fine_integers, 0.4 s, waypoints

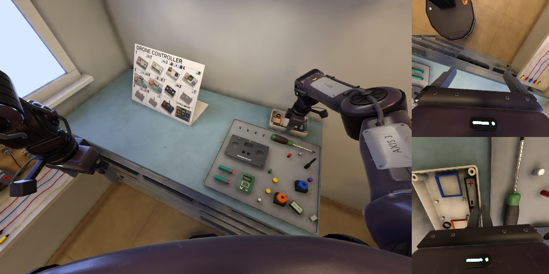R 604 -459 29, 1 0 -100, -89 46 -1, 7. L 338 278 232, 0 0 -100, 24 97 0, 110. Base. Head -5 53. Camera 130 -7 648, 60 -5 -80, -9 -100 0
60447,-45850,2853,-16341,26768,-40,726,33752,27845,23228,-3825,-31150,-13,11000,0,0,0,-913,9232

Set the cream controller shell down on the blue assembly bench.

60414,-45817,3289,-16344,26765,-35,0,33730,27849,23231,-3825,-31149,-8,11000,-4,3,-1,-913,9232
